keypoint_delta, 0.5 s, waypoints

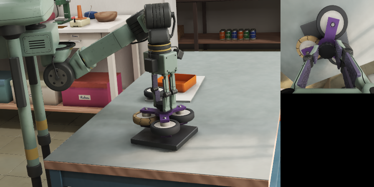R 33 432 1261, 0 100 0, 67 0 -74, 37. Base. Camera 543, -2 30 95, 100 7 0

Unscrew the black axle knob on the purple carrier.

R499499500494500469507500531 B500500500
